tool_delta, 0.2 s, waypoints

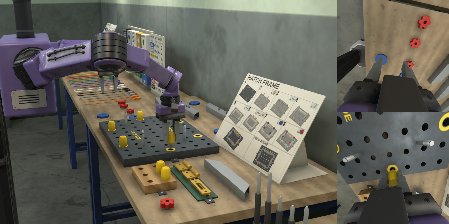R 2 487 1374, 0 100 -1, 94 0 34, 27. L -297 443 1967, 0 100 0, 95 0 32, 55. Base. Camera 1384, 0 27 96, 100 1 0

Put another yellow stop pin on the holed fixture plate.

R500500502500500500491 L500500500 B500500500
